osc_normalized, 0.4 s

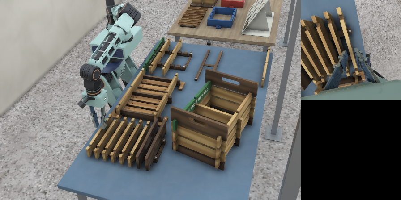R 186 -604 888, -1 -1 -100, -100 -1 1, 26. Base. Camera 898 -1630 1944, -32 73 -61, 93 35 -7

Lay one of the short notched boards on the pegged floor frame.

[0.003, 0.000, -0.196, 0.000, 0.000, 0.000, 0.62, 0.000, 0.000, 0.000]
